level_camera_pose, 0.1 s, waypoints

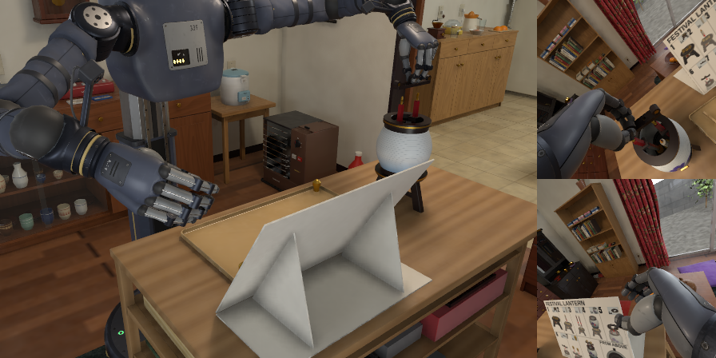R -94 293 619, 73 48 48, 56 -1 -83, 34, tips 15 23 125, 21 71 125, 4 71 125, -12 72 122, -28 74 109. L 367 269 1217, 3 100 -6, -51 6 86, 7, tips 15 -35 124, 23 -58 125, 6 -56 125, -10 -42 56, -22 -42 51. Base. Camera 618, 0 41 91, 100 -1 0
R476573405573548548556499417034t500500500i500500500m500500500r500500500l500500500 L592567554503600494449506586007t500500500i500500500m500500500r500500500l500500500 B500500500

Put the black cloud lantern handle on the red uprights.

R476573405573549548555499417034m500499500 L592570554504600494449507586000t501487495i499506498m500507497r500501500l501501501 B500499500
